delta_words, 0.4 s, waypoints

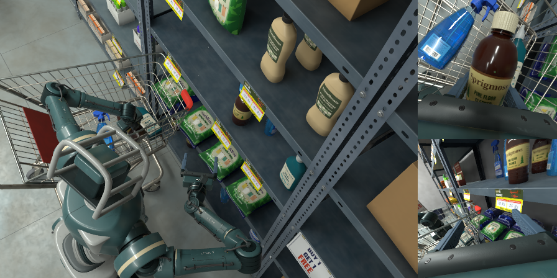R 77 1581 765, 10 9 99, 99 0 -10, 106. L -229 1841 1043, -2 97 22, 75 -14 65, 69. Base. Camera 2522, 6 88 47, 100 -7 0

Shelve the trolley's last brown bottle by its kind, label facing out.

R right 0 L right 42 up 110 away 25 tipaway 18 cw 17 tipleft 6 close 12 B500500500
